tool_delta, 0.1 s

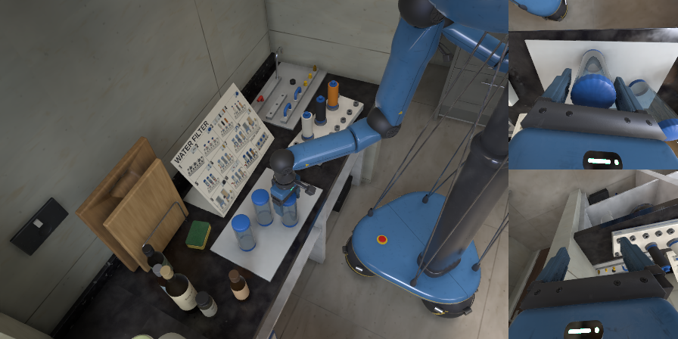R 460 995 1193, -23 95 18, -62 0 -79, 94. L -37 1099 698, 0 100 0, -66 0 -76, 77. Base. Camera 1988, -11 79 61, 99 13 0

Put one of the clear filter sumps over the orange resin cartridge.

R500500500 L500500500500500500464 B500500500
